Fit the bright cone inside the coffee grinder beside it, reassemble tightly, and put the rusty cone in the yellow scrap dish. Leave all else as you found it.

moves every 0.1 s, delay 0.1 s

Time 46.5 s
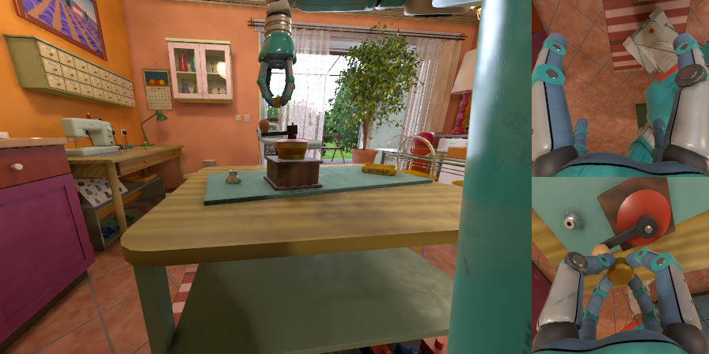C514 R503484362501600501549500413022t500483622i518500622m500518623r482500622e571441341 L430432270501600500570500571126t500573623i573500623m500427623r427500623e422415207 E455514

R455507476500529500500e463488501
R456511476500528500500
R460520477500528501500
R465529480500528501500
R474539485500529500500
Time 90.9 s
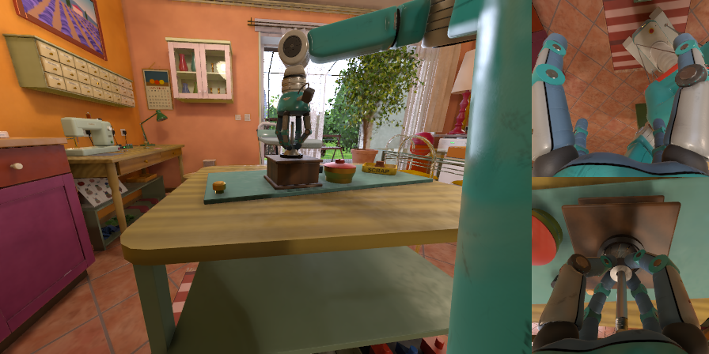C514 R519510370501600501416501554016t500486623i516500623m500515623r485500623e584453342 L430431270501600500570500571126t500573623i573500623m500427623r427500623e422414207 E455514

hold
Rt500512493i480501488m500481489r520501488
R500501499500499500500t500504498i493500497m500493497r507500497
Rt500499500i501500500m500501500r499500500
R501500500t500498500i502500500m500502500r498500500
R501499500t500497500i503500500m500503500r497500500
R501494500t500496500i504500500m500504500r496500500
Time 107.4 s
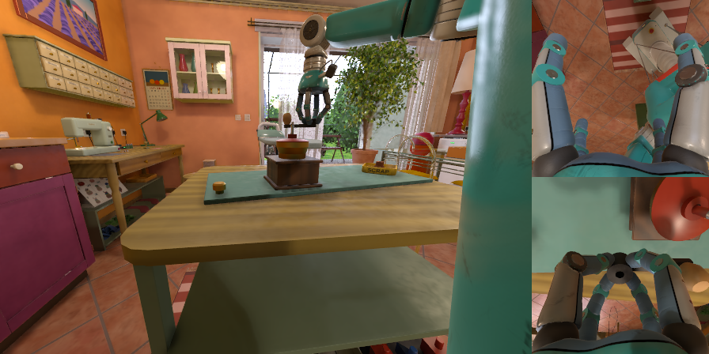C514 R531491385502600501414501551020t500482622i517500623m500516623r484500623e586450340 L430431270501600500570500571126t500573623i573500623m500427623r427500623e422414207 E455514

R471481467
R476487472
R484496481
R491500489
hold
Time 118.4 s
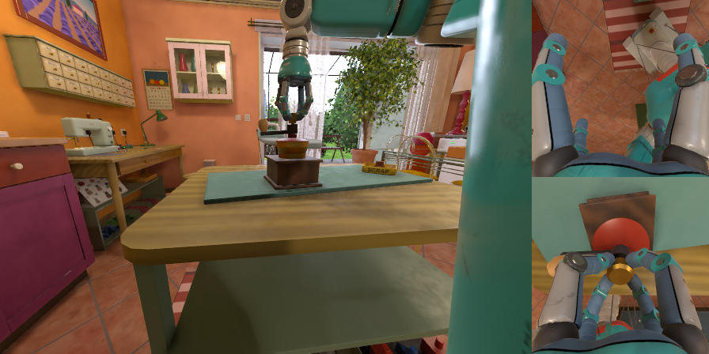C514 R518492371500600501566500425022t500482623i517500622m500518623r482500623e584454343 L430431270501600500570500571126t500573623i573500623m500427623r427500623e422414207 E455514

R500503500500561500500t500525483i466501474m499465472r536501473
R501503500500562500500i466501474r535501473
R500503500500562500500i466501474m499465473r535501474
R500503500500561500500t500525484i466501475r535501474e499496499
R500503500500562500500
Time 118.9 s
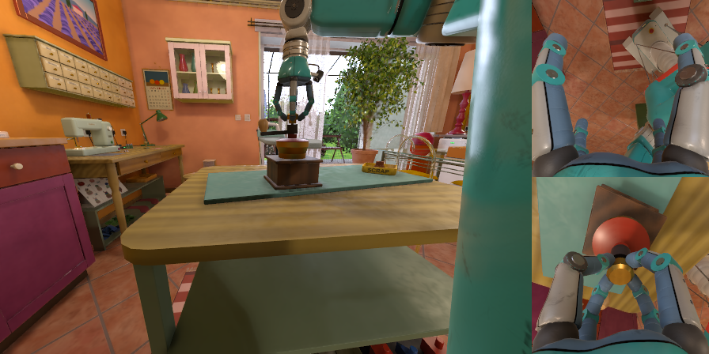C514 R518492370500600501462501408021t500483622i517500622m500518622r482500622e584453342 L430431270501600500570499571126t500573623i573500623m500427623r427500623e422415207 E455514

R500503500500562500500
R500503500500562500500
R500503500500561500500
R500503500500561500500e498495499
R500503500500562500500
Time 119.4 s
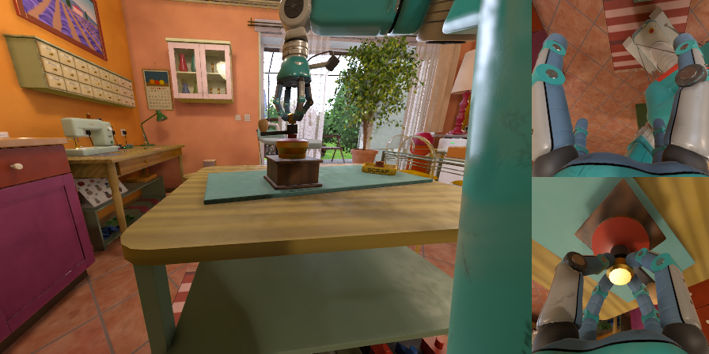C514 R518492370501600501400501493021t500483622i517500622m500518622r482500622e584452342 L430431270501600500570499571126t500573623i573500623m500427623r427500623e422415207 E455514

R500503500500562500500
R500503500500562500500
R501503500500561500500
R501503500500561500500
R501503500500561500500e499496499
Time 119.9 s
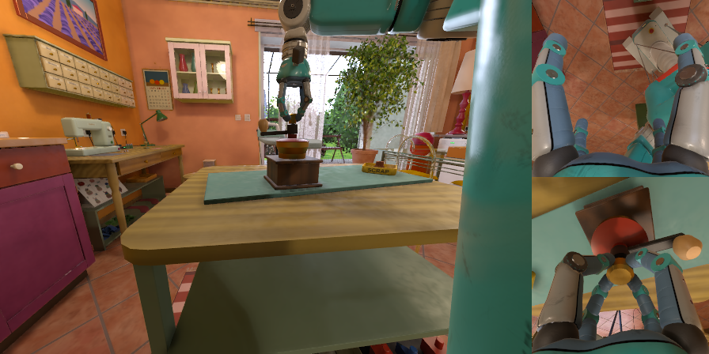C514 R518493370501600501450500587021t500483622i517500622m500518622r482500622e583451342 L430431270501600500570499571126t500573623i573500623m500427623r427500623e422415207 E455514

R501503500500562500500
R501503500500562500500
R501503500500562500500
R501502500500561500500
R501502500500561500500
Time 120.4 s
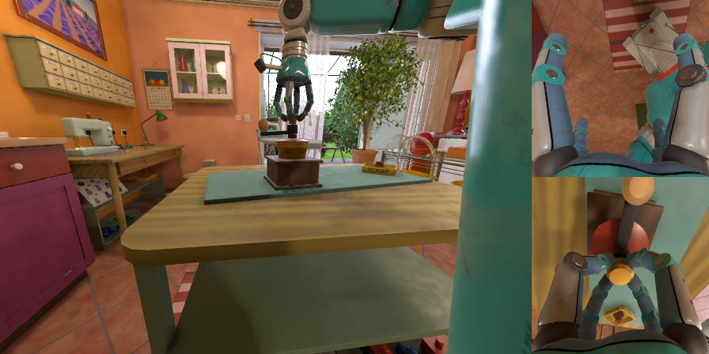C514 R518493370501600500556499583021t500483622i517500622m500518622r482500622e583451342 L430431270501600500570499571126t500573623i573500623m500427623r427500623e422415207 E455514

R501502500500561500500e500496498
R501502500500562500500
R501502500500558500500
R501502500500537500500
hold
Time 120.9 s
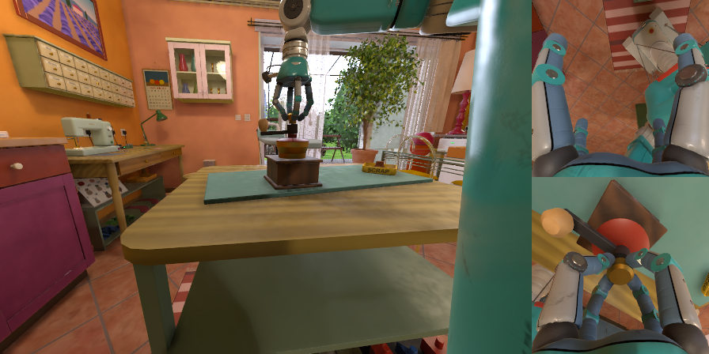C514 R518492370501600500600499500021t500483622i517500622m500518622r482500622e583450341 L430431270501600500570499571126t500573623i573500623m500427623r427500623e422414207 E455514

hold
hold
R501501500t500513493i481501489m499480489r520501489
R501500500500497500500t500501500i499500500m500499500r501500500
R501500500500492500500t500499500i501500500m500501500r499500500
R501500500500485500500t500498500i502500500m500502500r498500500
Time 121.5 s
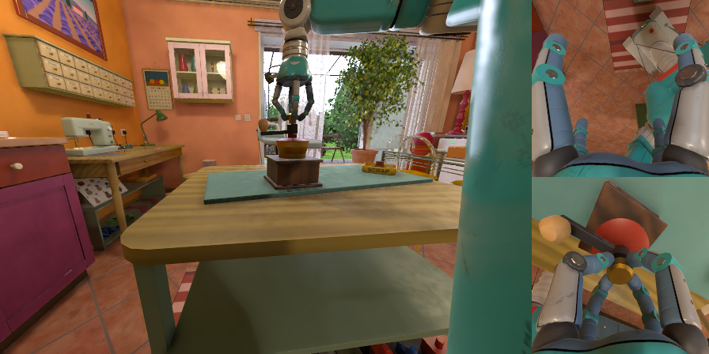C514 R518492370501600500600499503025t500481623i519500623m500519623r480500623e583450341 L430431270501600500570500571126t500573623i573500623m500427623r427500623e422414207 E455514

R500500499500468500500t500497499i503500499m500503499r497500499
R500501499500451500500t500495500i505500500m500505500r496500500
R501501499500442500500i505500500m500505500r496500500e500498499
R501501499500441500500i504500501
R500500499500440500500
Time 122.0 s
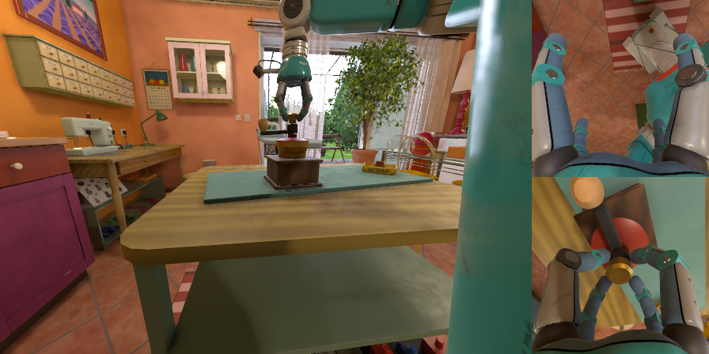C514 R518492370501600500564499577036t500475623i524500623m500525623r475500623e583450341 L430431270501600500570500571126t500573623i573500623m500427623r427500623e422414207 E455514

R500501499500440500500
R500501500500440500500i501500500
R501501500500441500500
R501500499500441500500e499498500
R501501499500441500500
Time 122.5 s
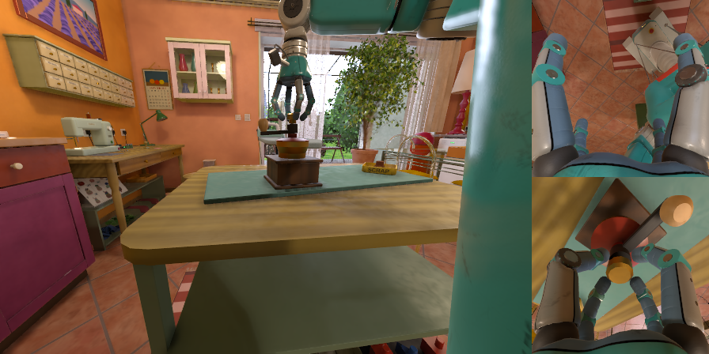C514 R518492370501600501461500592037t500475623i525500623m500526623r475500623e583451342 L430431270501600500570500571126t500573623i573500623m500427623r427500623e422414207 E455514

R500500499500440500500
R501501500500440500500
R500501500500440500500
R501501499500441500500e499499500
R500501499500441500500
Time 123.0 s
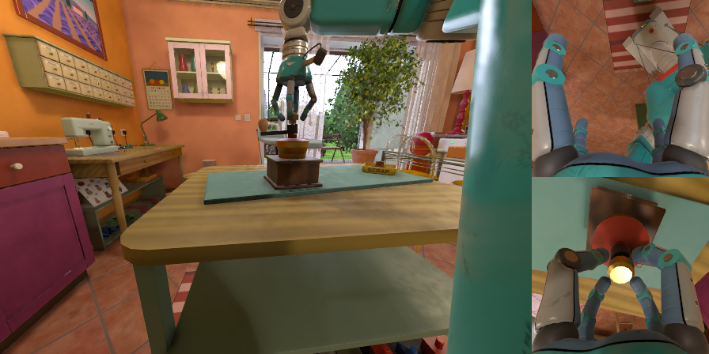C514 R518492370501600501400501508037t500475623i526500623m500526623r475500623e583452342 L430431270501600500570499571126t500573623i573500623m500427623r427500623e422414207 E455514

R500500499500441500500
R501501499500440500500
R501501499500440500500e500499500
R501501499500440500500
R500500499501440500500
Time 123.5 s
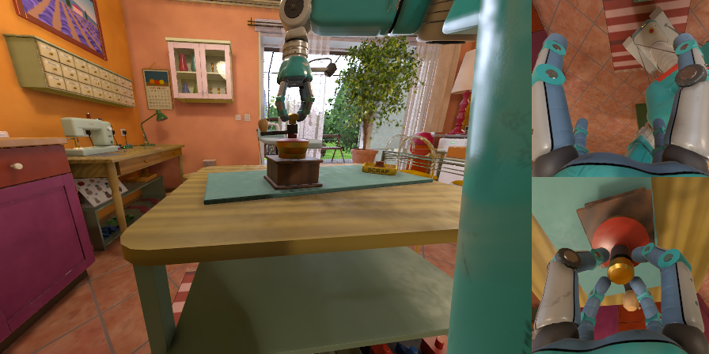C514 R518492370500600501448501415037t500475623i526500623m500526623r475500623e584453342 L430431270501600500570500571126t500573623i573500623m500427623r427500623e422415207 E455514

R500501500501441500500
R501501500500441500500
R501501499500440500500e499497499
R501501499500440500500
R500500499500440500500
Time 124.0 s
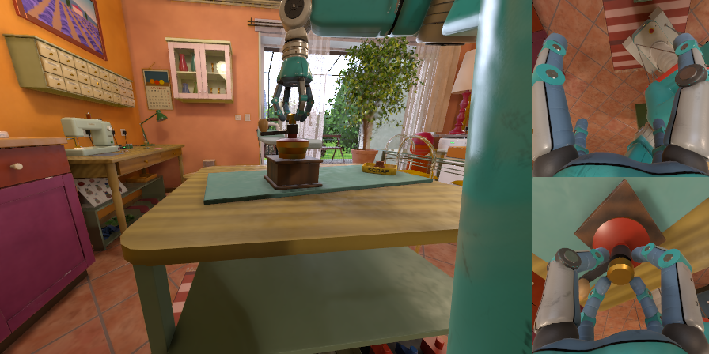C514 R518492370500600501551500414037t500475623i526500623m500526623r475500623e584453342 L430431270501600500570500571126t500573623i573500623m500427623r427500623e422415207 E455514

R501501500500445500500
R501501500500465500500
R501500499500487500500
hold
R500501499
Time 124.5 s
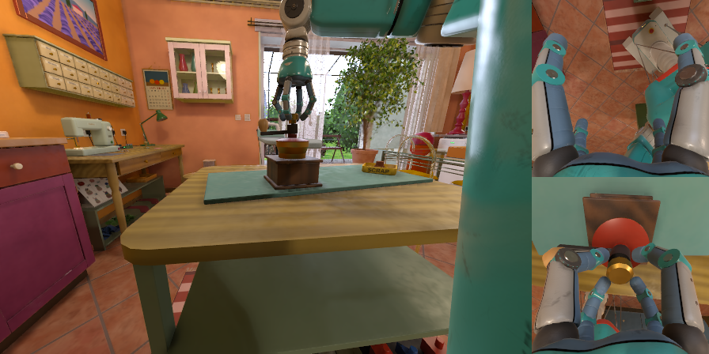C514 R518492370500600500588500452037t500475623i526500623m500526623r475500623e584453343 L430431270501600500570500571126t500573623i573500623m500427623r427500623e422414207 E455514

Rt500504500i496500500m500497500r504500500
Rt500505500i495500500m500496500r505500500
R500501499500502500500t500505500m500496500
R501501499500503500500t500505500i495500500m500496500r505500500
R501500500500504500500t500505500i495500500m500496500r505500500
R501500500500511500500t500499500i495500500m500496500r505500500
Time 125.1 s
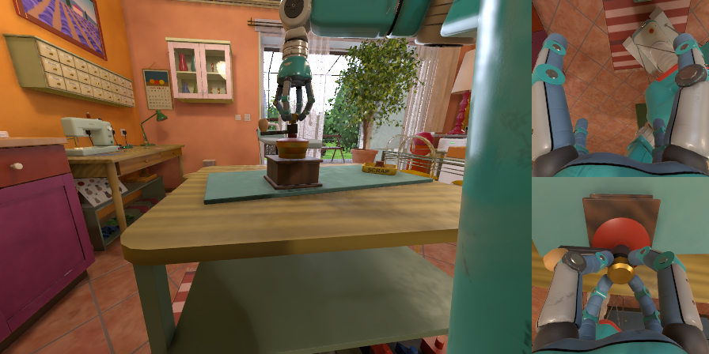C514 R518492370500600500586500449026t500481624i520500623m500521623r480500623e584453343 L430431270501600500570500571126t500573623i573500623m500427623r427500623e422414207 E455514

R501501499501521500500t500501499i499500499m500499500r501500499
R501502499501537500500t500512494i485500492m500485493r516500492
R500503499500552500500t500522488i472500482m500473483r529500482
R500503500500559500500t500528482i464500473m500465474r536500473e499496499
R501502499500560500500
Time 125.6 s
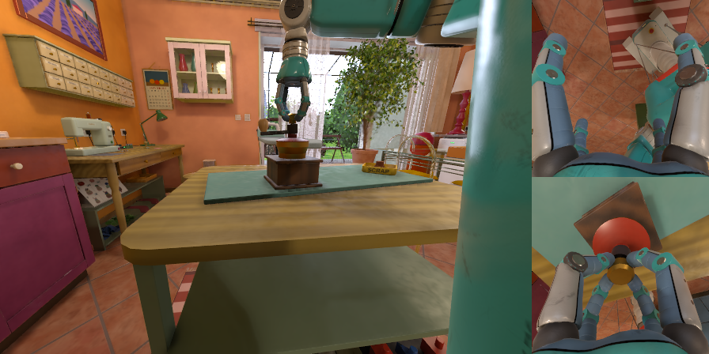C514 R518493370501600501529501404022t500483622i518500622m500518622r482500622e584453343 L430431270501600500570500571126t500573623i573500623m500427623r427500623e422414207 E455514

R501502499500559500500t500526483
R500502499500559500500t500524485i468500477m500469478r532500477
R500502499500560500500t500524484i467500476m500468477r533500476
R500502499500560500500t500526483i465500474m500466475r535500474
R500502499500560500500e499496499
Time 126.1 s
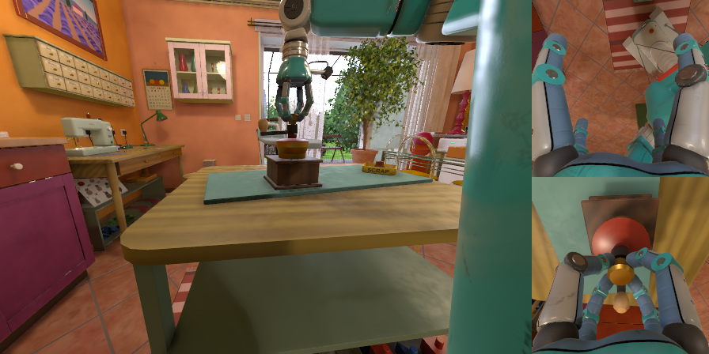C514 R518493370501600501429502430022t500483622i518500622m500518622r482500622e584453342 L430431270501600500570500571126t500573623i573500623m500427623r427500623e422414207 E455514

R500502499500560500500
R500502500500560501500
R500502500500560501500
R500502500500560500500
R500502500500559500500e498496499
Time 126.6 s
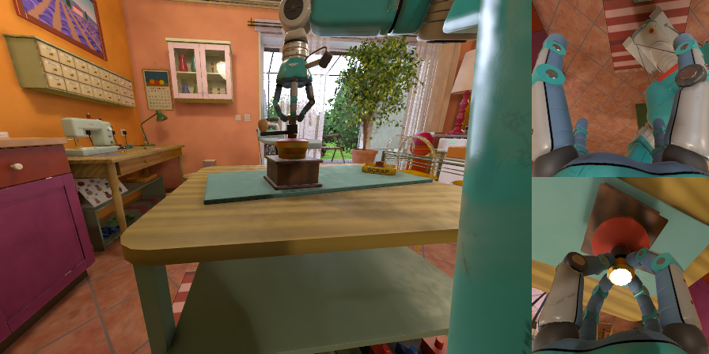C514 R518493370501600501405501532022t500483622i518500622m500518622r482500622e583452342 L430431270501600500570500571126t500573623i573500623m500427623r427500623e422415207 E455514

R500502500500560500500
R500502500500560500500
R500502500500560500500
R500502500501560500500
R500502500501560500500e501496498
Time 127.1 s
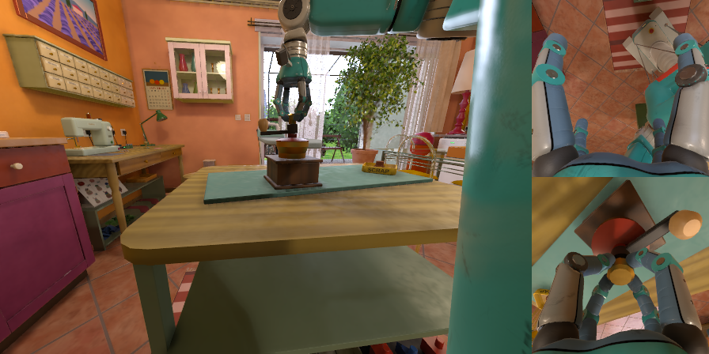C514 R518493370502600500485500599022t500483622i518500622m500518622r482500622e583451342 L430431270501600500570500571126t500573623i573500623m500427623r427500623e422414207 E455514

R500502500500560501500
R501502500500560501500
R501502500500560500500
R501502500500559500500
R501502500500560500500
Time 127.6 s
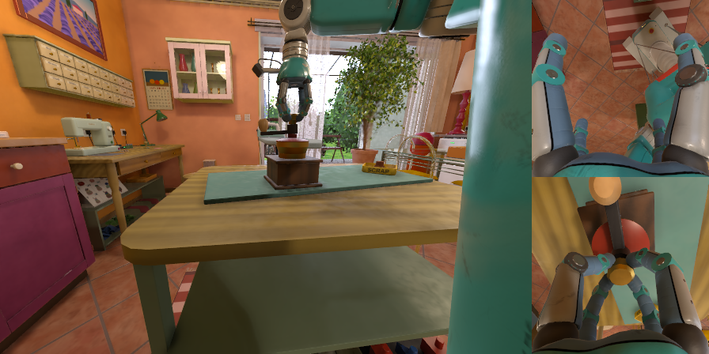C514 R518493370500600500581500559022t500483622i518500622m500518622r482500622e584451342 L430431270501600500570499571126t500573623i573500623m500427623r427500623e422414207 E455514

R501502500500560500500e500495498
R501502500500556500500
R501502500500536500500
Rt500521488i472499482m500472482r529499481
R501502500500502499500i471499482
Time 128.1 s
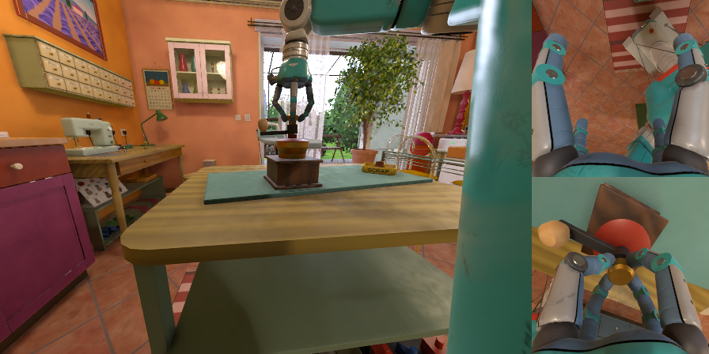C514 R518493370500600500599500487022t500483622i518500622m500518622r482500622e584450341 L430431270501600500570499571126t500573623i573500623m500427623r427500623e422414207 E455514

Rt500523485i468499478m500469478r532499477
Rt500519489i473500484m500474484r527500483
R501500500500499500500t500507497i490500496m500490496r510500496
R501499500500497500500t500499500i501500500m500501500r499500500
R501499500500492500500t500498500i502500500m500502500r498500500
R501500499501485500500t500497500i503500500m500503500r498500500
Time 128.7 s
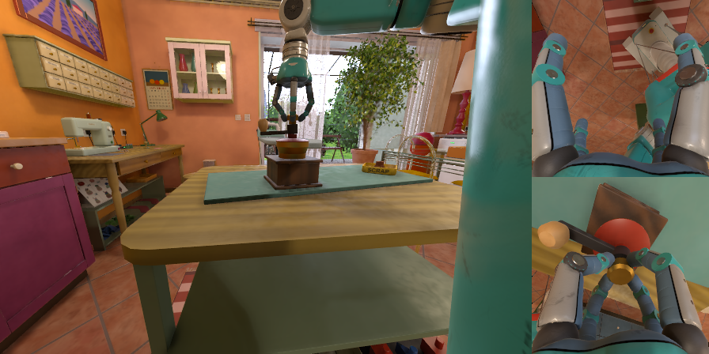C514 R518493370500600500600500490026t500481623i519500623m500520623r480500623e584449341 L430431270501600500570500571126t500573623i573500623m500427623r427500623e422414207 E455514

R501500499501467500500t500497500i504500500m500504500r497500500
R500500499500450500500t500495500i505500500m500505500r495500500
R500501500500441500500m500503500r496500500
R500501499500439500500
R501501499500439500500e499498500
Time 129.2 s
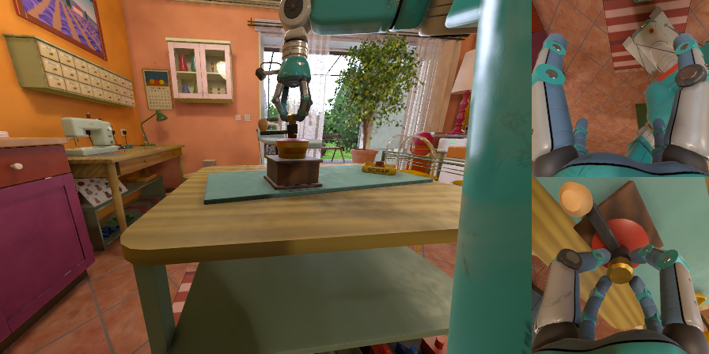C514 R518493370501600500578499563036t500475623i524500623m500525623r475500623e584451342 L430431270501600500570500571126t500573623i573500623m500427623r427500623e422414207 E455514

R501501499500440500500
R500500499500439500500
R501501500500439499500
R501501500500440500500
R500501499500440500500
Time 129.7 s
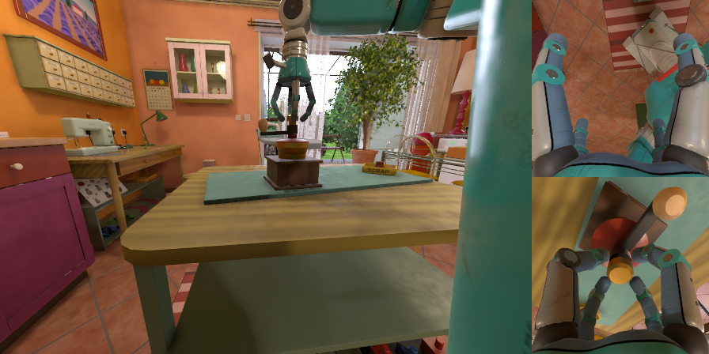C514 R518493370502600500478500598037t500475623i525500623m500525623r475500623e583452342 L430431270501600500570500571126t500573623i573500623m500427623r427500623e422415207 E455514

R500500499500439500500e499498499
R500500499500439500500
R501500500500439500500
R501502500500439500500
R501501499500439500500
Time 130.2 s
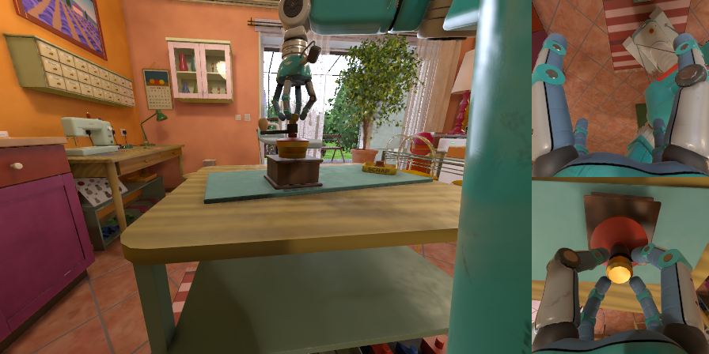C514 R518492370501600501403501523037t500475623i525500623m500525623r475500623e583452342 L430431270501600500570500571126t500573623i573500623m500427623r427500623e422414207 E455514

R501501499500440500500e499498500
R501501499500439500500
R500500499500439500500
R500501499500439500500
R500501500500440500500
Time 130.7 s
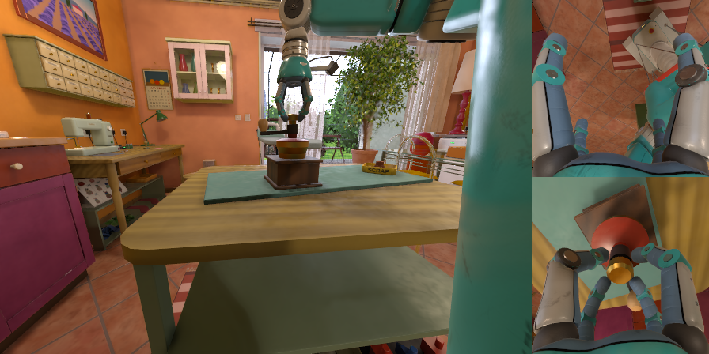C514 R518492370501600501436501423037t500475623i525500623m500525623r475500623e583453342 L430431270501600500570500571126t500573623i573500623m500427623r427500623e422414207 E455514

R501501500500440500500
R501501499500439500500e500498499
R501501499500439500500
R500500499500439501500
R501500500500440500500
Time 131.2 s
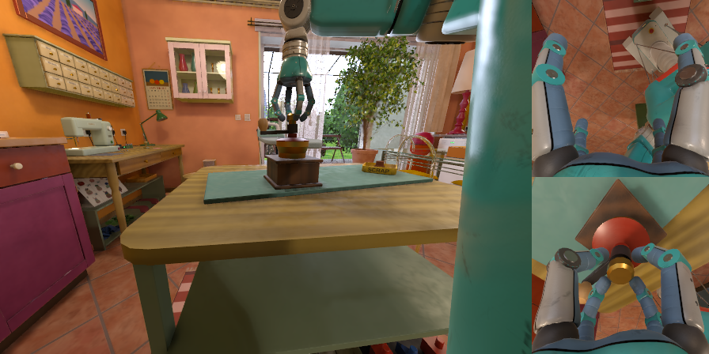C514 R518492370501600501541500409037t500475623i525500623m500525623r475500623e584453343 L430431270501600500570499571126t500573623i573500623m500427623r427500623e422414207 E455514

R501501499500444500500
R500501499500464500500
R500501499500486501500
hold
hold
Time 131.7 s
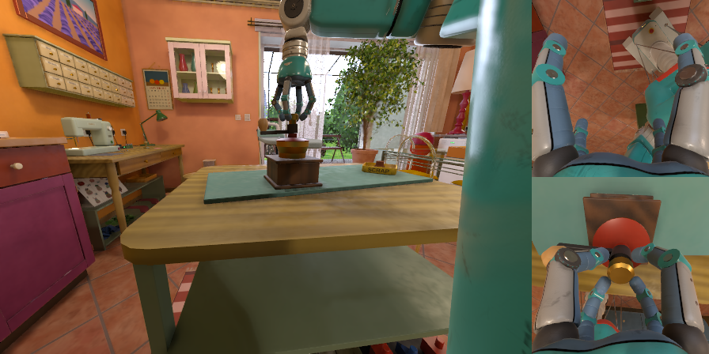C514 R518492370500600500588500452037t500475623i525500623m500525623r475500623e584454343 L430431270501600500570500571126t500573623i573500623m500427623r427500623e422414207 E455514

R501500500500501500500t500504500i497500500m500497500r504500500
R501500500500502500500t500505500i496500500r505500500
R501500499501503500500t500505500i496500500m500496500r505500500
R501501499501504500500t500505500i496500500m500496500r505500500
R501501499500511500500t500505500i496500500r505500500
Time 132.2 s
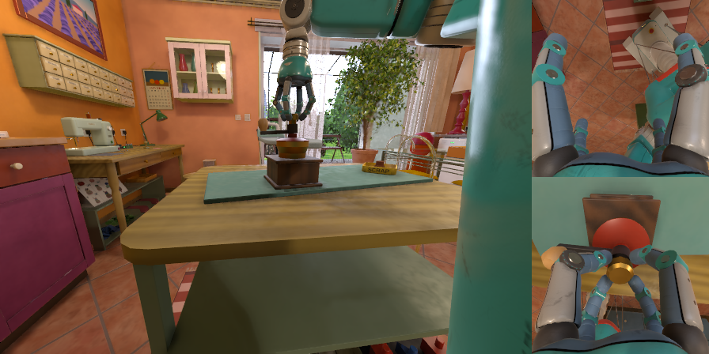C514 R518492370500600501586500450029t500480623i522500623m500522623r479500623e584454343 L430431270501600500570500571126t500573623i573500623m500427623r427500623e422414207 E455514

R501501499500521500500t500499500i496500500m500496500r503500500
R501502500500537500500t500499499i498500500m500496500r500500499e499495499
R501503500500552500500t500507497i492500497m500493497r509500496
R500503500500559500500t500518492i478500488m500479489r524500487
R500503500500560500500t500526485i467500477m500468477r535500476
